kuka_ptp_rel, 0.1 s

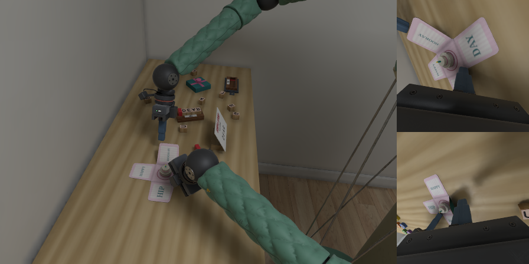R joints 61 40 -93 87 83 -51 -131, 778 -159 62, 2 36 -93, -10 -93 -36, 0. L joints 16 21 -44 97 27 -58 88, 706 -2 16, 41 -41 -82, -57 58 -58, 0. Torso joints 944. Base. Camera 607 608 717, 5 -78 -63, -99 -10 5

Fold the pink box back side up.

R: PTP_REL {A1 0.20, A2 -0.82, A3 0.06, A4 -0.89, A5 -1.24, A6 -0.33, A7 4.80}
L: GRIP(0.3)
